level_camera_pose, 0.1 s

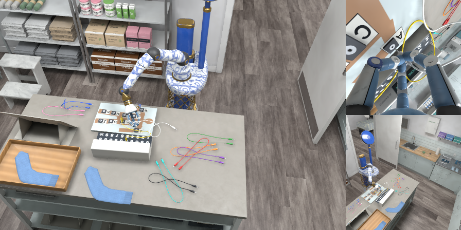R -237 1722 1363, 32 67 -67, 23 -74 -63, 0, tips 0 -5 142, 10 1 144, -9 1 144. Base. Camera 1796, 1 76 65, 100 -1 0
R441931591532567433523426437000t500500500i500500500m500500500 B500500500

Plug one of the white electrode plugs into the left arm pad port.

R440931591532567433523426437016t500515491i474490481m527488479
